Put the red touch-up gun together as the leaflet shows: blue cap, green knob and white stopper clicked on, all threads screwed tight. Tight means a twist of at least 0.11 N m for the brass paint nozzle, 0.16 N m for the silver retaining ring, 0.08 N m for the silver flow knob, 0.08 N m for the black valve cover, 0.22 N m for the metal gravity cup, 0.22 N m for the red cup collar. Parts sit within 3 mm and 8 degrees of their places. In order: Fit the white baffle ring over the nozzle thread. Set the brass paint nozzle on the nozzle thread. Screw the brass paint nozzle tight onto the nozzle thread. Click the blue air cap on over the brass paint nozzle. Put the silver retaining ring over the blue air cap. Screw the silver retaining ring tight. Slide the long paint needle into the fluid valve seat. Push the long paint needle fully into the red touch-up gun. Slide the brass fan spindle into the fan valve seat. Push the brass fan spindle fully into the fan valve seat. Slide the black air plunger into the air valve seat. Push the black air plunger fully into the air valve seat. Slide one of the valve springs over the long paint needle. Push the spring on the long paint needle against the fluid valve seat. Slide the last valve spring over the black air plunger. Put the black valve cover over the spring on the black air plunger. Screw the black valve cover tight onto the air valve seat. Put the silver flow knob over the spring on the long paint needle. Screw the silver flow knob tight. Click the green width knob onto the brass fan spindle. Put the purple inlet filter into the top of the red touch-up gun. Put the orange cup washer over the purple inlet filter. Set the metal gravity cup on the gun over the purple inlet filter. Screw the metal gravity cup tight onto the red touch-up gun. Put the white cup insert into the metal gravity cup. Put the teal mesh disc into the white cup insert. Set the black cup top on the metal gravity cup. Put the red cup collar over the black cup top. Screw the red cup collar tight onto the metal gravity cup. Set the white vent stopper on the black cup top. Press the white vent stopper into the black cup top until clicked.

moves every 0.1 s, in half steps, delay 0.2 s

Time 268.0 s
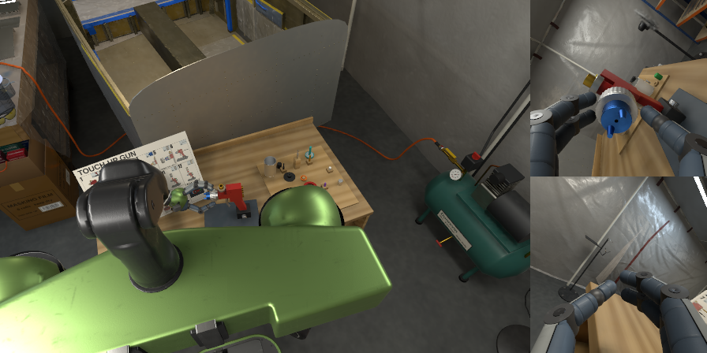C552 R397774343401487493504432573004t500489646i512510647m488509646e520738316 L448751425599500514507588452051t500534645i512466646m488466646e402722341

hold
hold
Lt500496500i500505500m500505500
L502498499503500501500
Lt500496500
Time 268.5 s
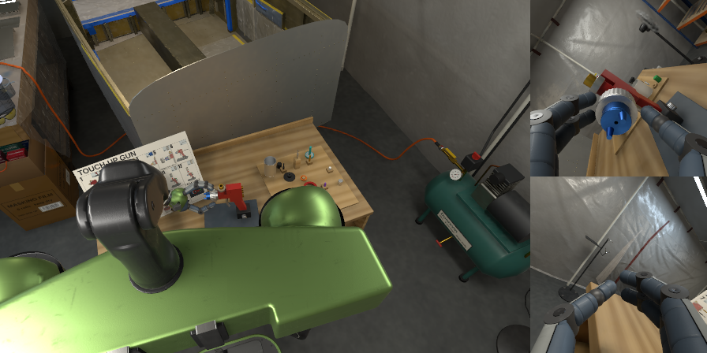C552 R397774343401487493504432573004t500489646i512510647m488509646e520738316 L449751425599500514507587451050t500534645i512467646m488467646e402722341

L501498497510500502500t500496500i500504500m500504500
L501500497530500504500t500499500i500501500m500501500
L501500497558500507500t500495499i500504499m500504499
L501498497579500511500t500491498i500508498m500507498
L501498497592500514500t500490497i500509498m500508498
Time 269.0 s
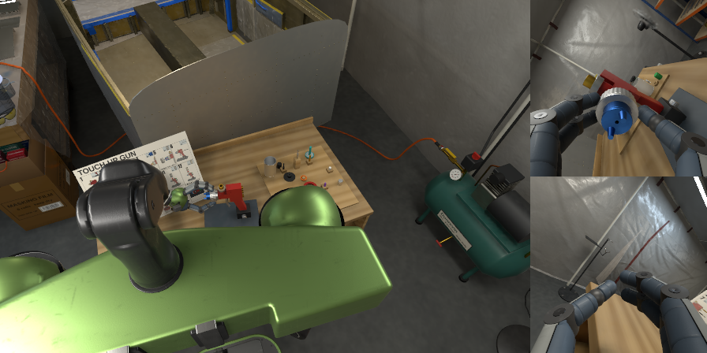C552 R397774343401487493504432573004t500489646i512510647m488509646e520738316 L449751425599500514505593464042t500529645i512470647m488471646e403724338

L501498497594500515500t500489497i500510498m500510498
L499498498596500514500
L498498496596500514500t500490498
L498498496596500514500
L500498496596500514500
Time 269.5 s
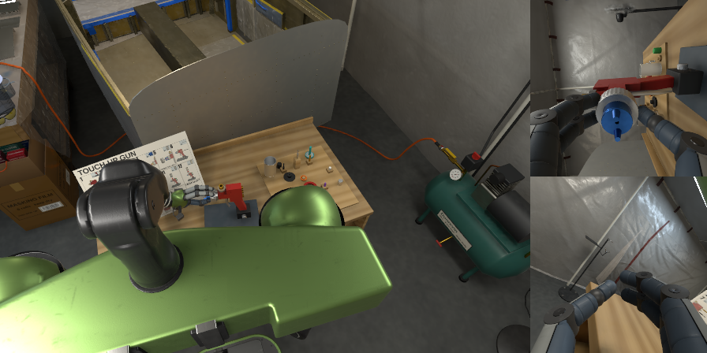C552 R397774343401487493504432573004t500489646i512510647m488509646e520738316 L449751425599500513496595529039t500528644i512472646m488472646e404730327

L500500496595500512500
L500500496595500512500
L499500498591498512500
L499500498566498510500
hold
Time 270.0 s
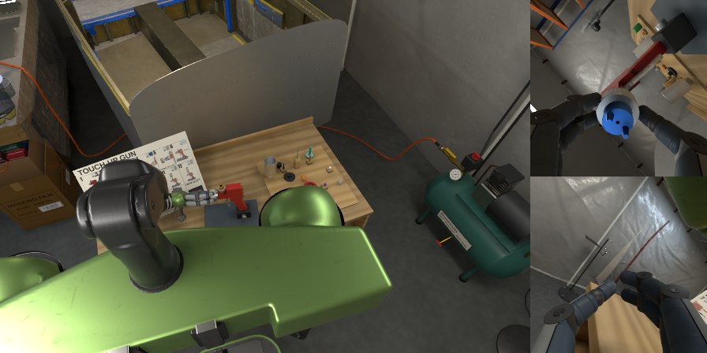C552 R397774343401487493504432573004t500489646i512510647m488509646e520738316 L449751425599500513489555583039t500529645i512472646m488473646e405733318

hold
hold
hold
Lt500492498i500506499m500506499
L500500496492500497500t500497500i500502500m500502500
L500500496456500494500t500501500i500499500m500499500
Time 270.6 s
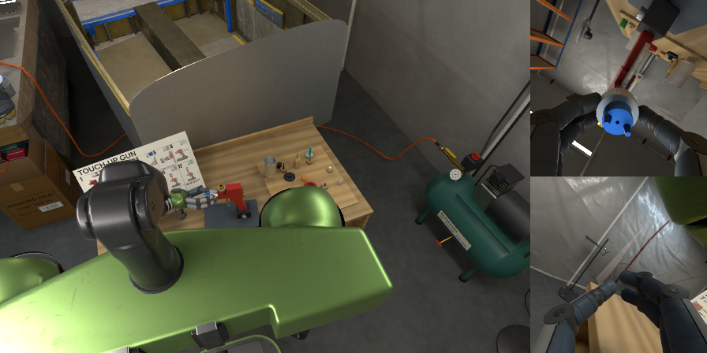C552 R397774343401487493504432573004t500489646i512510647m488509646e520738316 L449751425599501514487541590039t500528645i512472646m488472646e406734316

L500500496415500487500t500502500i500498500m500498500
L501500497381500483500t500503500i500496500m500497500
L499500498365500482500t500503500i500495500m500496500
L500500500358500482500
L500498500358500482500t500502500
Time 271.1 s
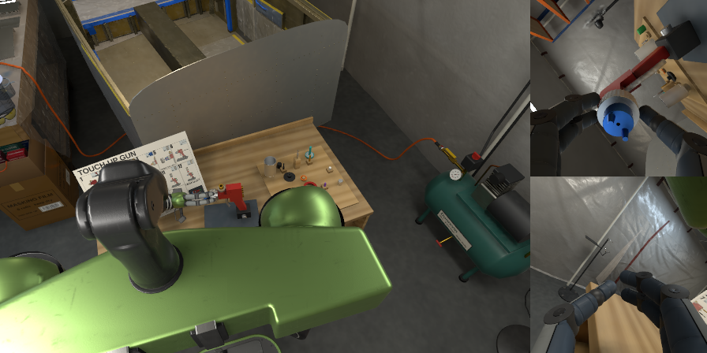C552 R397774343401487493504432573004t500489646i512510647m488509646e520738316 L449751425599499513493585553046t500532645i512469646m488469646e405732322

L500498500358500482500m500498500
L501498497363500482500t500501500i500499500
L501496497398502487500t500501500
L501496497442502493500
hold
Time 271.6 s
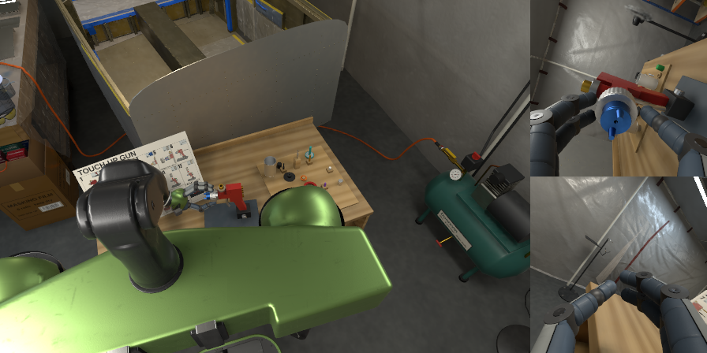C552 R397774343401487493504432573004t500489646i512510647m488509646e520738316 L449751425599500514506591459051t500534645i512466646m488467646e403724339

hold
hold
hold
L499500498503500501500t500495500i500505500m500505500
hold
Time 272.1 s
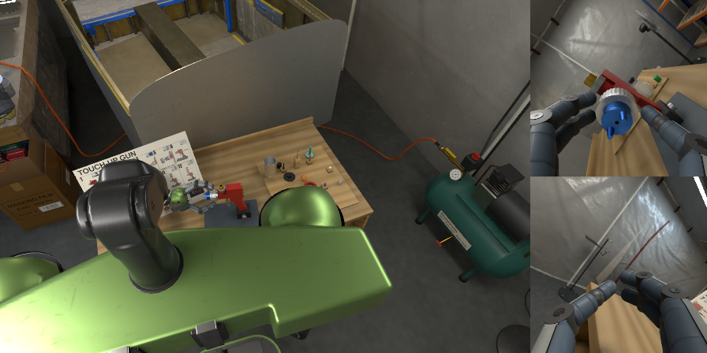C552 R397774343401487493504432573004t500489646i512510647m488509646e520738316 L449751425599500514507587451051t500535645i512466646m488466646e402722341

L501498497504500500500
L501498497509500500500t500499500i500501500m500501500
L501498497530500504500t500497500i500502500m500502500
L501500497556500508500t500493498i500506499m500505499
L501500497579500511500t500489497i500509498m500508498
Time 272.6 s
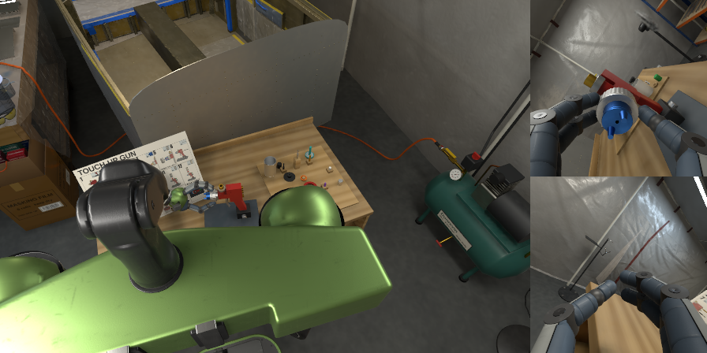C552 R397774343401487493504432573004t500489646i512510647m488509646e520738316 L449751425599500514506590456043t500530645i512470647m488470646e403723340

L501498497591500512500m500508498
L501498497594500515500t500489498i500510498m500510498
L501498497596500514500
L501498497596500514500
L500500496595500512500
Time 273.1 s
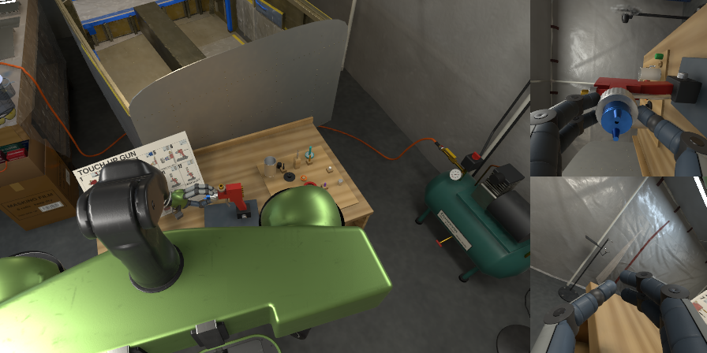C552 R397774343401487493504432573004t500489646i512510647m488509646e520738316 L449751425599500513497599516039t500528645i512472646m488472646e404729329

L500500496595500512500
L500500496595500512500
L500500496595498512500
L500500496591498512500
L500500496565498508500
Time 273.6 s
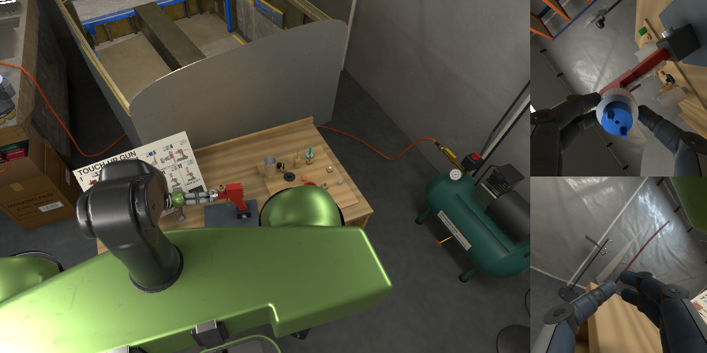C552 R397774343401487493504432573004t500489646i512510647m488509646e520738316 L449751425599500513490565575039t500528645i512472646m488472646e405733319

hold
hold
hold
L501502497500500500500
hold
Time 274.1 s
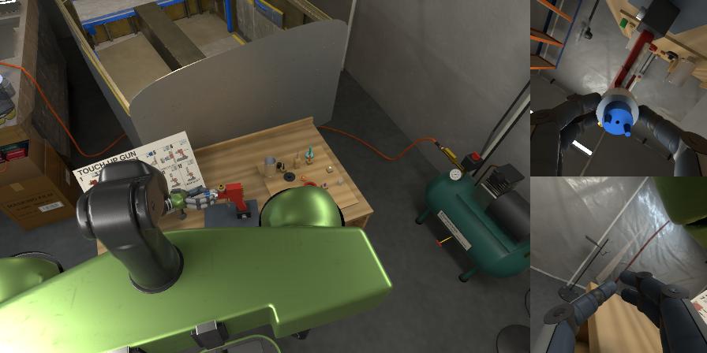C552 R397774343401487493504432573004t500489646i512510647m488509646e520738316 L449751425599500514487541590039t500528645i512472646m488472646e406734316

hold
Lt500494498i500504499m500504499
L500500496490502498500t500501500i500501500m500501500
L500500496456502494500t500502500i500499500m500499500
L502500495414502488500t500503500i500497500m500497500
L501500497381500483500t500503500i500496500m500496500
L501498497365498482500t500504500i500495500m500495500
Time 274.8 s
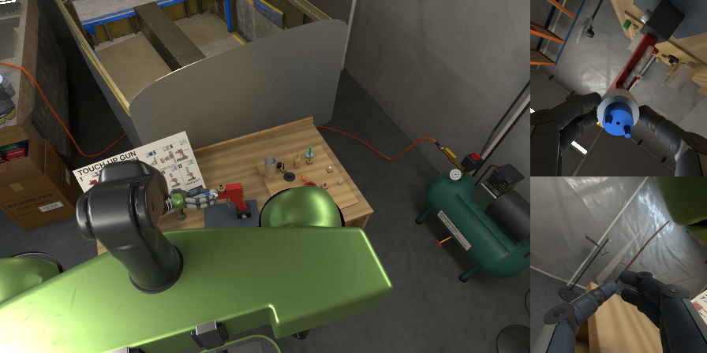C552 R397774343401487493504432573004t500489646i512510647m488509646e520738316 L449751425599500513489558581043t500531645i512471646m488471646e405733318

L500500500358498482500m500497500
L500498500357500483500m500498500
L500498500356500481500
L499498498363500482500
L499498498399502486500
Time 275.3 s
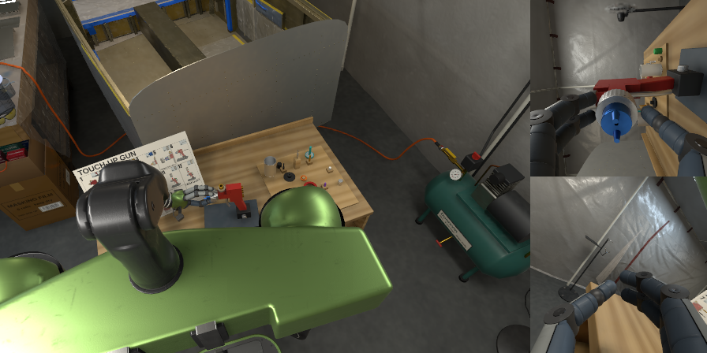C552 R397774343401487493504432573004t500489646i512510647m488509646e520738316 L449751425599500514501600494051t500535645i512466646m488467646e403727332

L501496497445502494500
L501496497479502498500
hold
hold
hold
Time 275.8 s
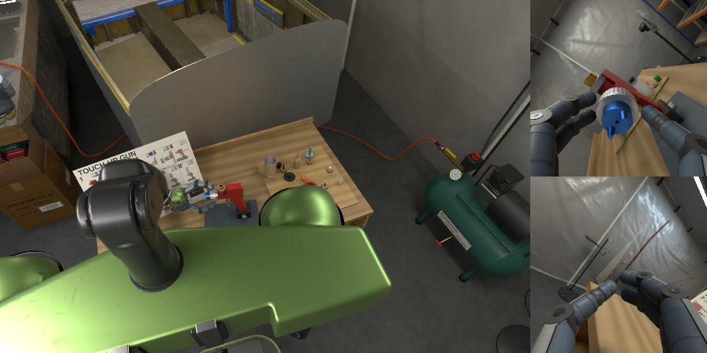C552 R397774343401487493504432573004t500489646i512510647m488509646e520738316 L449751425599500514506587451052t500535645i512466646m488467646e402722341

L501500497502500499500t500495500i500505500m500505500
L501500497504500500500
Lt500495500
L501498497509500500500t500499500i500501500m500501500
L501498497530500504500t500497500i500502500m500502500
